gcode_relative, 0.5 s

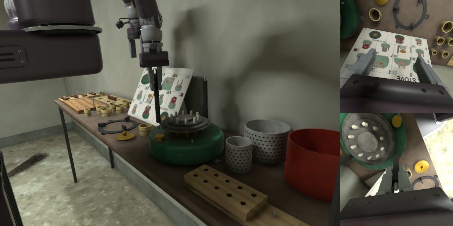R 383 23 226, 0 0 -100, -93 36 0, 15. L 478 296 337, 0 0 -100, 0 100 0, 94. Base. Camera -36 -625 352, 57 77 -28, 80 -60 -6

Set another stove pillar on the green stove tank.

T1 G91 G1 X-0.8 Y-0.1 Z-20.3 A-0.1 B0.1 C0.0 S0.2
